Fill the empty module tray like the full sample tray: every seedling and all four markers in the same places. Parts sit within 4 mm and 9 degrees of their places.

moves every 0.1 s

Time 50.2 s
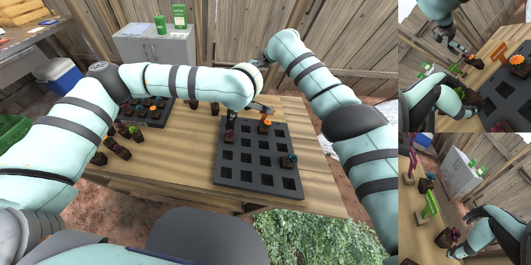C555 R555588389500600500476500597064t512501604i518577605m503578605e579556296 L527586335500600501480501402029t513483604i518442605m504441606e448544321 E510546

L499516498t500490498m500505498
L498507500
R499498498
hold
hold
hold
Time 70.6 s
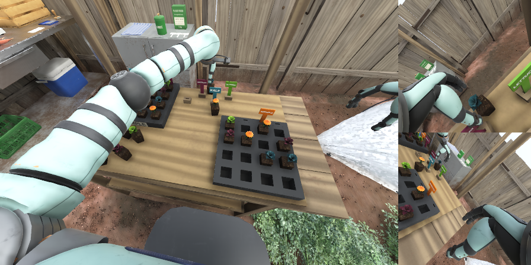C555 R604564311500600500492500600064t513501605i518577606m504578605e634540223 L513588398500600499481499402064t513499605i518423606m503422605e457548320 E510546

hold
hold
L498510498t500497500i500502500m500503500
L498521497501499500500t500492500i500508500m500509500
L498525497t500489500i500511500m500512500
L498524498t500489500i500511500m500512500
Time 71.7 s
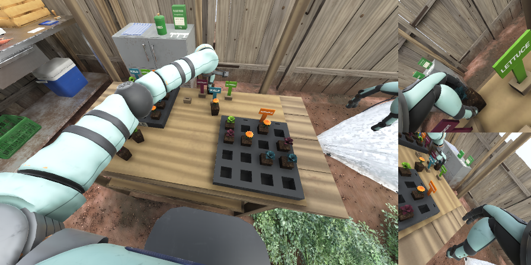C555 R603564311500600500492500600064t513501605i518577606m504578605e634540223 L512600397499600500482500402032t513485605i518440606m503440606e457554319 E510546

L499475498t501491498i500505499m500503499
L499460498t501489498i500505499e501478502
L499449497t500489498i500507499m500505499e502473501
L501448489500503500500e496476501
L504453480500507499500
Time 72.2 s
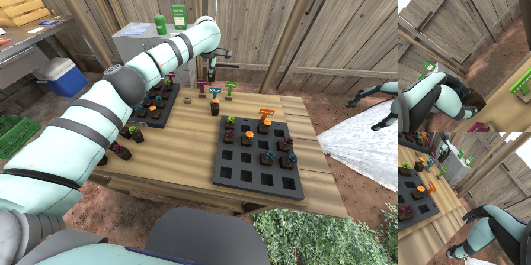C555 R603564311500600500492500600064t513501605i518577606m504578605e634540223 L513580396500600501480500402029t513483604i518441605m503441605e455544320 E510546

L509465466500512499500
L513477454499515500500
L514486449499517500500
L515492449499518500500
L515495451499519500500
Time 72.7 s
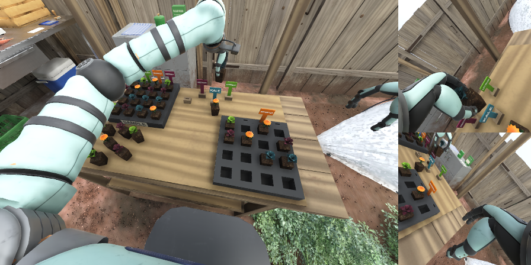C555 R604564311500600500492500600064t513501605i518577606m504578605e634540223 L520568373500600501454501411029t513483604i518442605m503441605e443542321 E510546

L515497452499519500500
L514499454499519500500
L513500456499520500500
L512501457499520500500
L513501458499519500500
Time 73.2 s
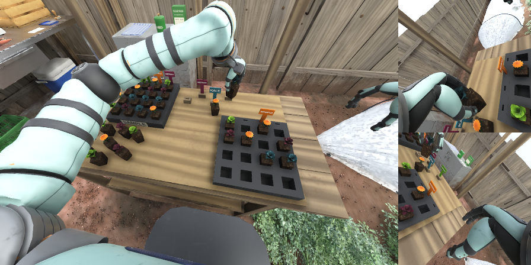C554 R604564311500600500492500600064t513501605i518577606m504578605e634540223 L527568351500600501428501431029t513483604i518442605m503441605e440544321 E510546

L513502458499519500500
L513503458499520500500
L513504457499520500500
L512504458499519500500
L512505457499519500500
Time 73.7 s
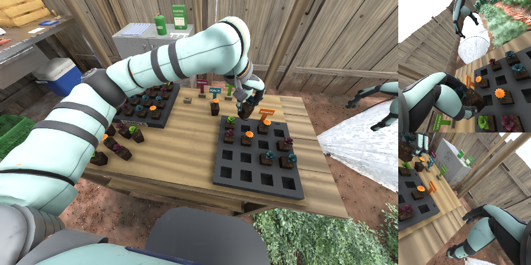C554 R604564311500600500492500600064t513501605i518577606m504578605e634540223 L535570326500600501407500464029t513483604i518442605m503441605e443547321 E510546

L513506456499519499500
L514507454499519499500
L514508453500519500500
L515510452500518500500
L515513451499517500500
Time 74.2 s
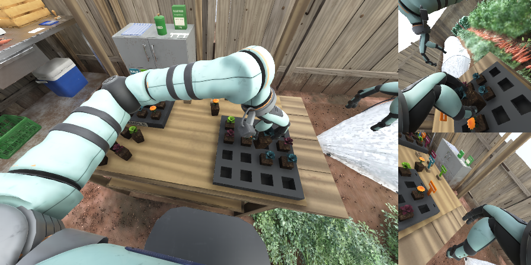C554 R604564311500600500492500600064t513501605i518577606m504578605e634540223 L544575301500600501400500500029t513483604i518442605m503441605e452552320 E510546

L514518451499515500500e526519493
L512523456500513500500
L507527473500508500500
L502527490
L499518498499501499500
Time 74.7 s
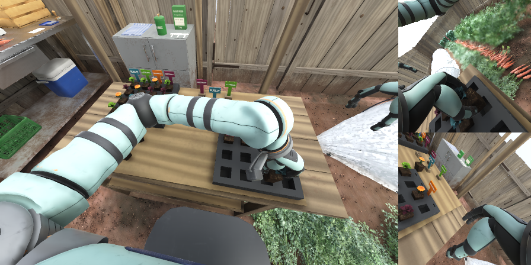C554 R603564312500600500492500600064t513501605i518577606m504578605e634540223 L549589283500600500402500519029t513483604i518442605m503441605e461562317 E510546

L498507499
hold
hold
hold
hold
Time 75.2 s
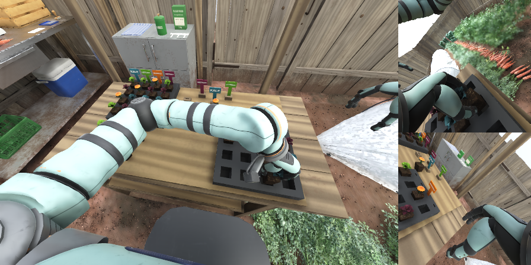C554 R603564311500600500492500600064t513501605i518577606m504578605e634540223 L549591283500600500402500519029t513483604i518442605m503441605e461564317 E510546

L499499500
L499499501
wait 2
L499498499
hold
L499499499
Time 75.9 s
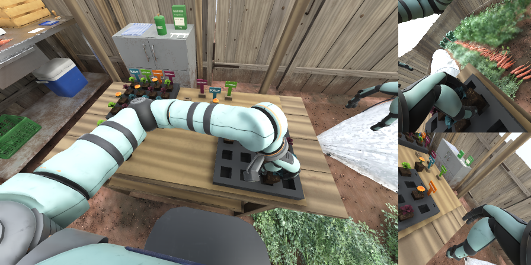C554 R603564311500600500492500600064t513501605i518577606m504578605e634540223 L549591283500600500402500519029t513483604i518442605m503441605e461564317 E510546

L500505500501500500500
L500511501
L500514500
L499515500
L499511500t502490498i499507498
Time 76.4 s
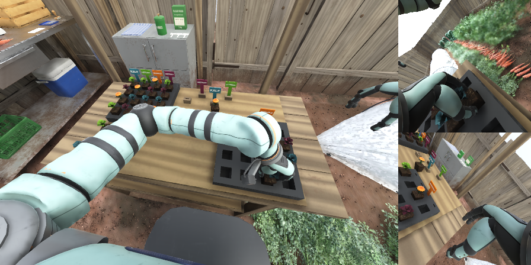C554 R603564311500600500492500600064t513501605i518577606m504578605e634540223 L550597284500600500402500519029t513483604i518442605m503441605e460569315 E510546

L499506499
L499503499
hold
hold
L498498499t500489499i500506499
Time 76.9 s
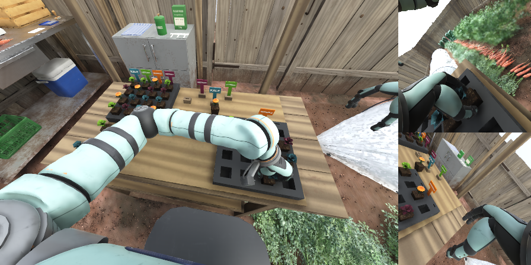C554 R603564311500600500492500600064t513501605i518577606m504578605e634540223 L550600284500600500402500519029t514483604i517442605m503442605e460570315 E510546

hold
Lt499492499i500505499m500503499
L499499499t500497499i500502499m500501499
Lt500501500i500500499m500499500
Lt501501500i500499500m500499500
L499498499t501502499i500498500m500498500
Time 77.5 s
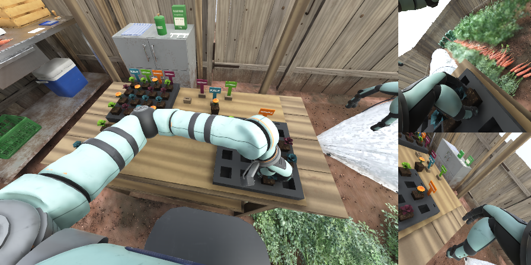C554 R603564311500600500492500600064t513501605i518577606m504578605e634540223 L550600284500600500402500519032t513485605i517440605m503440605e460570315 E510546

L499496499t500502499i500498500m500498500
L499493499t500505500i500493500m500493500
L498482500t499510500i500488500m500488500e502492502
L497472503t499513500i500485500m500485500
L492470516500499500500t499509500
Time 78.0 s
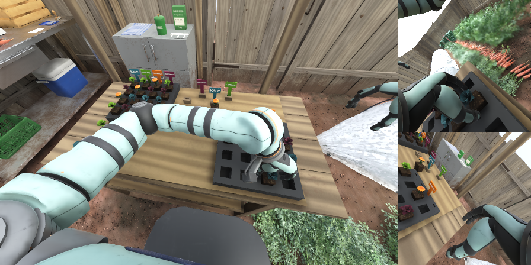C554 R603564312500600500492500600064t513501605i518577606m504578605e634540223 L549593285500600501402500519054t513494604i517428605m503428605e460566316 E510546

L485473530500498500500
L480479540500497500500
L478486545500496500500
L477491546500495500500
L478493546500495500500e477501501
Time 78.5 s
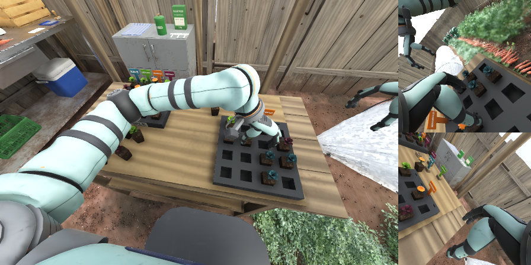C554 R603564312500600500492500600064t513501605i518577606m504578605e634540223 L540583306500600500401500513064t512499604i517423605m503423605e447560320 E510546

L478495546500495500500e480502500
L478497546500495500500e482501500
L478498546501495501500e485500500
L477498546501495501500
L477500546500496500500
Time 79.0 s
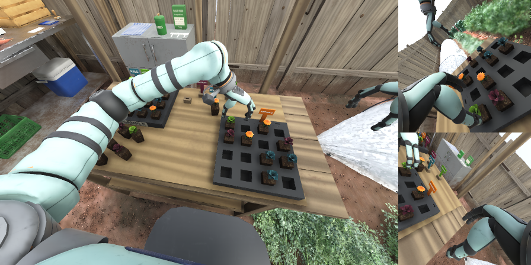C555 R604564311500600500492500600064t513501605i518577606m504578605e634540223 L528582332500600500400500504064t512499604i517423605m503423605e437560320 E510546

L478501546500496500500
L478503545501496500500
L478504543501496500500
L482506536501497500500
L487507526501498500500
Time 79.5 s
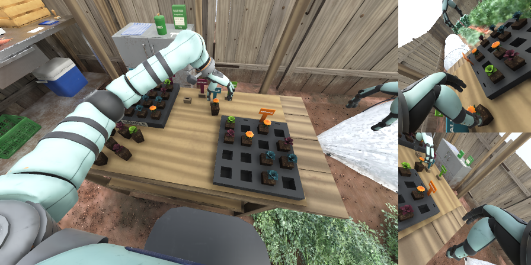C555 R604564311500600500492500600064t513501605i518577606m504578605e634540223 L517585356500600499400500497064t512499604i517423605m503423605e435560319 E510546

L493505514
L497502504
hold
hold
hold
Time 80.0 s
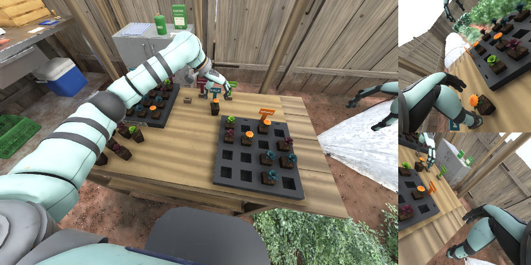C555 R604564311500600500492500600064t513501605i518577606m504578605e634540223 L516587360500600500400500496064t512499604i517423605m503423605e436560319 E510546

hold
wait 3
L499512498500499500500t500493500i500507500m501506500
L499525498t500487500i500513500m501511500
L499529498t500487500i500513500m500512500
L499527498t500488500i500512500m500512500
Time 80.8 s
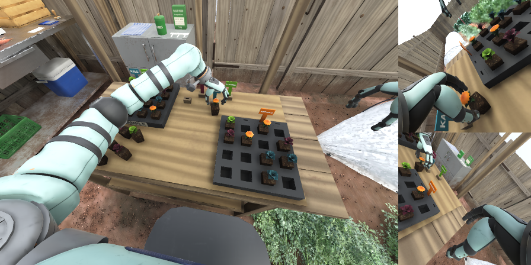C555 R604564311500600500492500600064t513501605i518577606m504578605e634540223 L516594360500600500400500495047t512491604i517432605m504430605e436565318 E510546

L499517498t500499500i501500500m500502500
L499506499t500496500i500503500m500501500
Lt501492499i500506499m500502499
L499496499t501489498i500508499m500504499
L499487499
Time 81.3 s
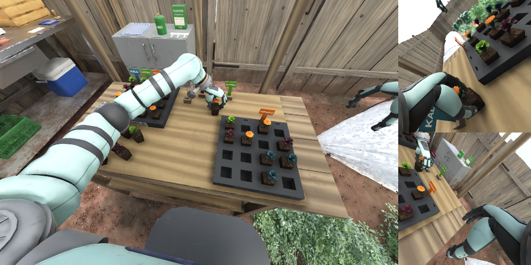C555 R604564311500600500492500600064t513501605i518577606m504578605e634540223 L516601360500600500400500495031t513482604i518439605m504438605e436568317 E510546

L499476498t501491498i500508498m500504499
L501463494i500508499
L505455488500501500500
L513460476500502500500
L521470465500503500500
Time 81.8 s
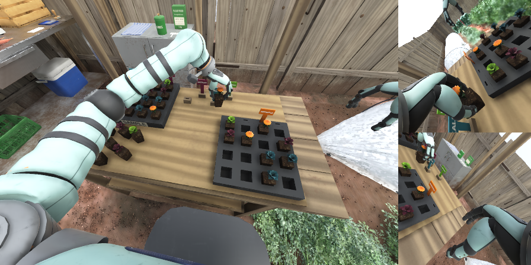C555 R604564311500600500492500600064t513501605i518577606m504578605e634540223 L519582354500600500400500497029t513481604i518440605m504439605e436558320 E510546

L524479459500503500500
L526484456500504500500
L527488454500504499500
L526491454499504499500
L526494454499505500500
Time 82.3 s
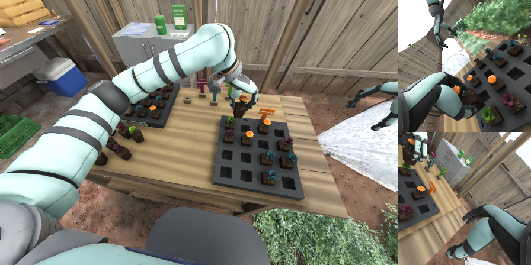C555 R604564311500600500492500600064t513501605i518577606m504578605e634540223 L532575333500600501400500503029t513482604i518440605m504439605e442554321 E510546

L527496454500505500500
L527497454500504499500
L527499454499504499500
L527501454499505500500e531502495
L527503454500504500500e533503493
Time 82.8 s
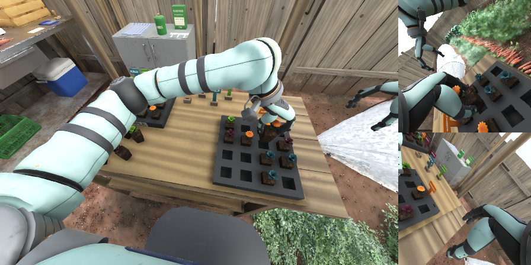C555 R603564311500600500492500600064t513501605i518577606m504578605e634540223 L548574308500600500401500511029t513482604i518440605m504439605e457552320 E510546

L526506455500503499500
L525509455500504499500
L524514457
L522521462500502500500
L513526477500502499500
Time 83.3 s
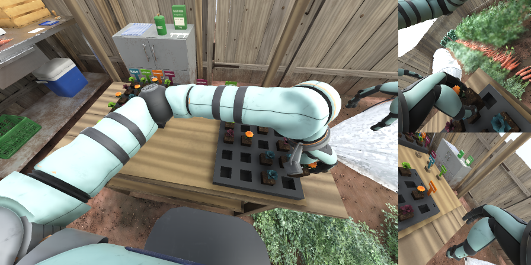C554 R603564311500600500492500600064t513501605i518577606m504578605e634540223 L563582282499600501402499518029t513481604i518440605m504439605e474554314 E510546

L503526491
L498517499
L498507500
hold
L499499499
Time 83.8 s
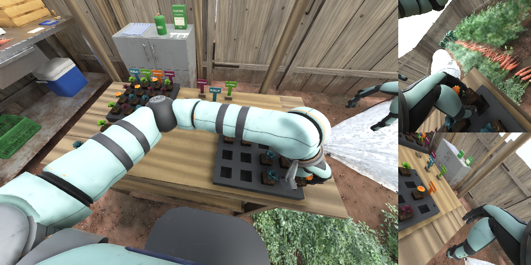C555 R603564311500600500492500600064t513501605i518577606m504578605e634540223 L565591280500600500402500519029t513481604i518440605m504439605e475560312 E510546

hold
hold
hold
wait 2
L498498500
hold
